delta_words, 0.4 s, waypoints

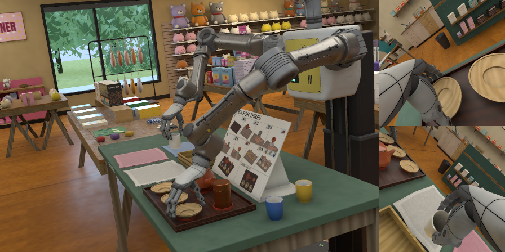R -118 437 1825, -1 100 -1, -77 -1 -64, 49, tips 13 16 134, 25 79 135, 7 83 135, -11 76 131. L -73 556 1259, -2 100 -5, 83 4 56, 104, tips 8 14 132, 25 -115 133, 6 -116 134, -11 -116 130. Base. Camera 593, -2 21 98, 99 11 0

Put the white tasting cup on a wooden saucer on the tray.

R left 20 up 2 near 34 tipaway 0 close 14t498518497i499491498m500493498r500499500 L right 1 up 56 near 1 tipaway 2t500500500i500500499m500500500r500500500 B500500500
